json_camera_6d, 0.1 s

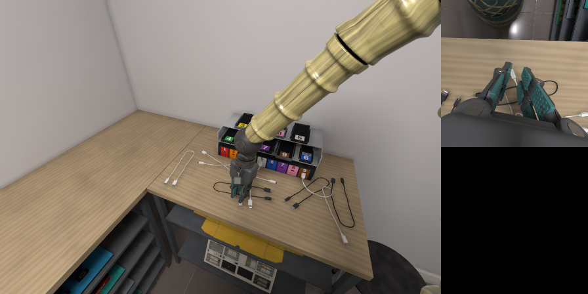R 72 172 708, -5 83 56, -78 -39 49, 22. Base. Head 1 38. Camera 649, 0 -79 -61
{"arm": {"position": [0.072, 0.172, 0.708], "rotation": [-0.626, 0.410, -0.664, -0.778, -0.387, 0.494], "gripper": 0.022}, "base": [0.000, 0.000, 0.000], "head": [0.018, 0.657]}

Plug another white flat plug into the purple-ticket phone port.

{"arm": {"position": [0.077, 0.176, 0.707], "rotation": [-0.271, 0.514, -0.814, -0.962, -0.167, 0.215], "gripper": 0.022}, "base": [0.000, 0.000, 0.000], "head": [0.018, 0.657]}
